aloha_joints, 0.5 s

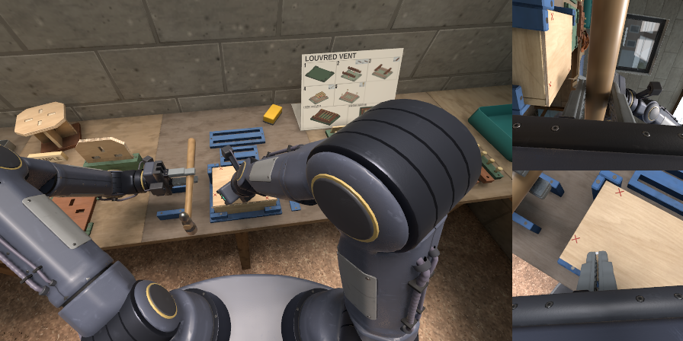R joints -67 41 -34 119 52 10 126, 405 77 121, 39 35 -85, 67 -74 0, 2. L joints 39 44 8 102 55 83 -58, 434 189 153, 13 -99 0, 4 1 100, 28. Torso joints 515. Base. Head 0 53. Camera 47 2 700, 60 0 -80, 0 -100 0
[0.685, 0.772, 0.135, 1.777, 0.959, 1.452, -1.008, 0.25, -1.164, 0.713, -0.595, 2.076, 0.914, 0.174, 2.202, 0.02, 0.515, 0.000, 0.000, 0.000, -0.001, 0.930]

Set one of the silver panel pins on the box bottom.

[0.683, 0.771, 0.134, 1.778, 0.961, 1.454, -0.994, 0.00, -1.217, 0.832, -0.569, 1.981, 0.923, 0.170, 2.309, 0.04, 0.515, 0.000, 0.000, 0.000, 0.000, 0.930]
